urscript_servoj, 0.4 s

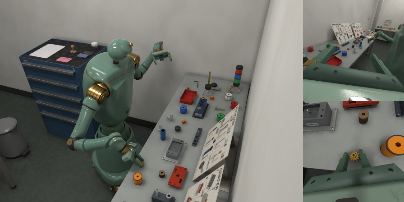R joints -7 44 25 126 81 -87 -159, 454 -412 27, 62 16 -77, 24 -97 0, 33. L joints -3 33 71 125 -86 117 -85, 299 383 262, 53 -84 -9, -84 -52 -14, 110. Torso joints 230. Base. Camera 915 -1253 1157, -33 74 -59, 92 38 -4
servoj([-0.1179, 0.7647, 0.4445, 2.1969, 1.4077, -1.5100, -2.7749]) # right
rq_move(179) # right
servoj([-0.0557, 0.5699, 1.2367, 2.1799, -1.5072, 2.0462, -1.4866]) # left
rq_move(0) # left
set_torso([0.230])
set_base([0.000, 0.000, 0.0000])

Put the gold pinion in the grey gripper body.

servoj([-0.1106, 0.7440, 0.4425, 2.1917, 1.4004, -1.5182, -2.7875]) # right
rq_move(255) # right
servoj([-0.0565, 0.5690, 1.2355, 2.1795, -1.5080, 2.0461, -1.4882]) # left
